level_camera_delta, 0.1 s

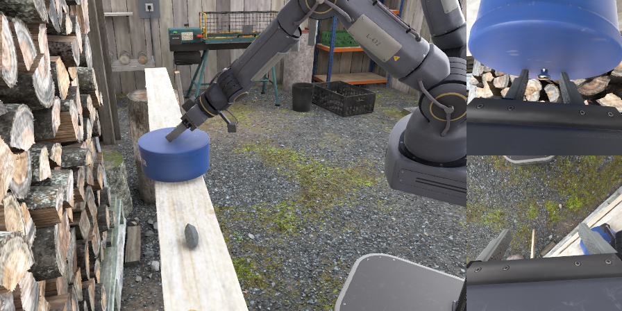R 197 148 1063, 0 100 0, -53 0 -85, 110. L -164 375 963, -74 65 17, -22 0 -97, 50. Camera 1228, 0 42 91, 100 0 0

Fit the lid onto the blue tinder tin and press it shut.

R500500500500500500500 L501483500500500500500
